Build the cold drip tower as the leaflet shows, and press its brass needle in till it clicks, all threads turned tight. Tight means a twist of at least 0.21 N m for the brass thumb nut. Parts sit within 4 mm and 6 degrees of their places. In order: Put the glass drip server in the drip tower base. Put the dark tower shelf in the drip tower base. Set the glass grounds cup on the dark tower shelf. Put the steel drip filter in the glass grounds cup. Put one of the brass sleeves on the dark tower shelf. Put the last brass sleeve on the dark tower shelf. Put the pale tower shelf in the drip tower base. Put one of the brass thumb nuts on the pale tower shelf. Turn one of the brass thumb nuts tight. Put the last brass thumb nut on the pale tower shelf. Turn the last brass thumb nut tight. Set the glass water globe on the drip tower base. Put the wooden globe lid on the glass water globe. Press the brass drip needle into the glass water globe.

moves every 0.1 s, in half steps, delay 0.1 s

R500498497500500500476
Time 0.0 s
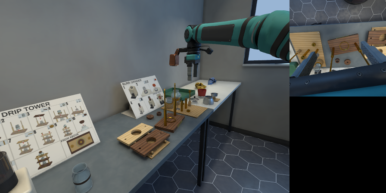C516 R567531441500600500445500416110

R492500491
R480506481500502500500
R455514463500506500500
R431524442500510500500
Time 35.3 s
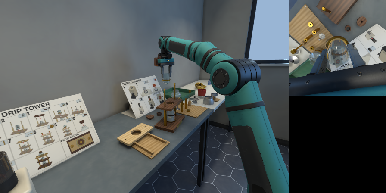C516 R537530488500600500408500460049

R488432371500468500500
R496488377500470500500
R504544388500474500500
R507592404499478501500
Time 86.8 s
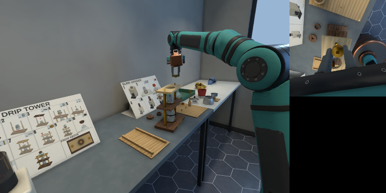C516 R549532472500600500598500482026

R496502493
hold
hold
hold
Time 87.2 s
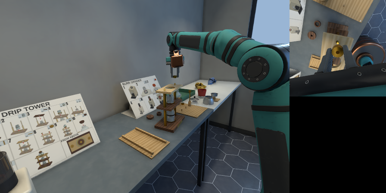C516 R548533472500600500599500486026

R500510497
R500524497
R501534499
R501536499
R503534497
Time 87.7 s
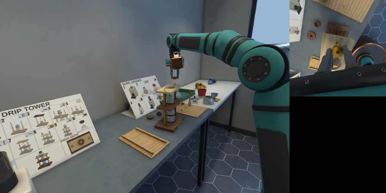C516 R548536472500600500599500486026

R500532497
R500530497
R500526497
R500518497
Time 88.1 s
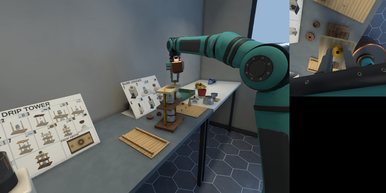C516 R548542472500600500599500486026

hold
hold
hold
R500498497500546500500
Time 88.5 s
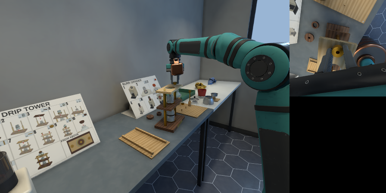C516 R548543472500600500599500486026

R500498497500592500500
R500498497500632500500
R500498497500648500500
R500498497500654500500
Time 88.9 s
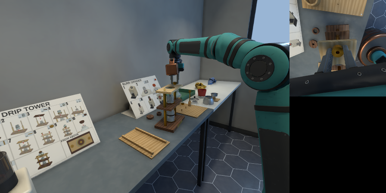C516 R548544472500600500583500444026

R500498497500656500500
R502498496500658500500
R502498496500658500500
R502498496500658500500
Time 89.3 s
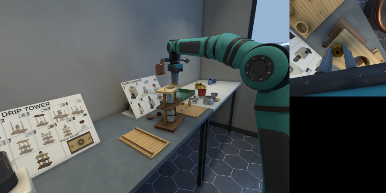C516 R548544472500600500515500401026

R502498496500658500500
R502498496500658500500
R502498496500656500500
R500498494500656500500
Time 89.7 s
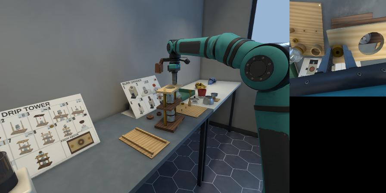C516 R548544472500600500437500423026

R500498494500656500500
R500498494500658500500
R500498494500658500500
R500498494500658500500
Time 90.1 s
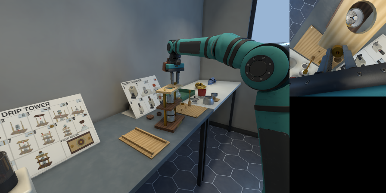C516 R548544472500600500400500495026

R500498494500658500500
R500498494499656499500
R500498494499656499500
R500498494500656500500
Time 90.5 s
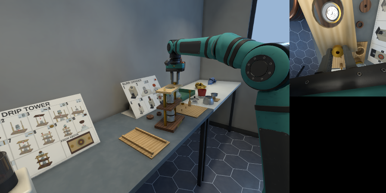C516 R549544472500600500422499563026

R499498496500658500500
R499498496499658501500
R499498496499658501500
R499498496499658501500
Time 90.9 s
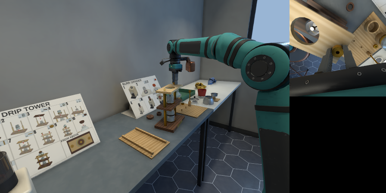C516 R549544472500600501505499600026

R499498496499650501500
R499496496499610501500
R499498496500558500510
R499498496500482500509
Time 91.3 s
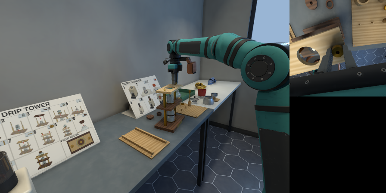C516 R549544472500600500570500571026

R500498497500418500500
R502496496499372501500
R500496497499352501500
R500496497500346500500
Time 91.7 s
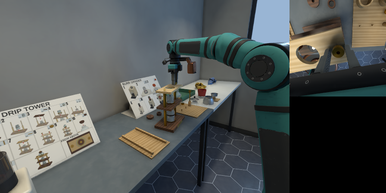C516 R548544472500600500539500592035

R500496497500344500500
R500496497501344501500
R502496496501342501500
R502498496501342501500
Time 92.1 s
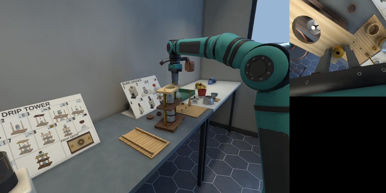C516 R548544472500600499468501595035

R502498496501342501500
R500498497501344499500
R500496497500344500500
R500496497500344500500
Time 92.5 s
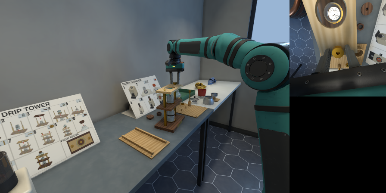C516 R548544472500600500405500530035

R500496497500342500500
R501498499501342501500
R501498499501342501500
R503498497500344500500
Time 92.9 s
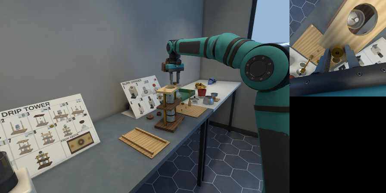C516 R548544472500600500414500449035

R502496496500344500500
R502496496500344500500
R500496497499342501500
R500496497499342501500
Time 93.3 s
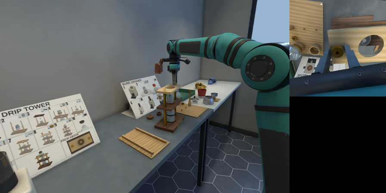C516 R548544472500600501479501402035

R500498497500342500500
R500498497500344500500
R500498497500344500500
R500496497499344499500
